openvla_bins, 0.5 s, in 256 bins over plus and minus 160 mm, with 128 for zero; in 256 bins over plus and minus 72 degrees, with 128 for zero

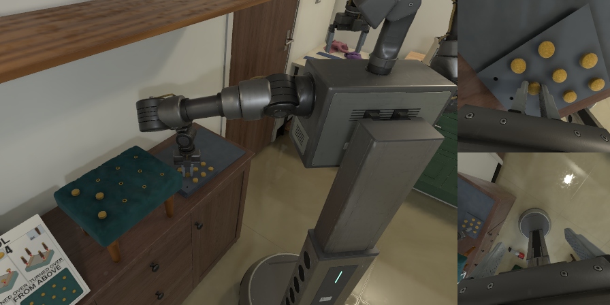R 425 -385 1115, -6 77 64, 99 -4 14, 110. L -182 92 1332, -6 77 64, 99 -3 13, 22. Base. Camera 970, 6 -77 -64

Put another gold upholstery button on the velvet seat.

128 128 128 128 128 128 255 126 91 83 128 128 128 0 128 128 128
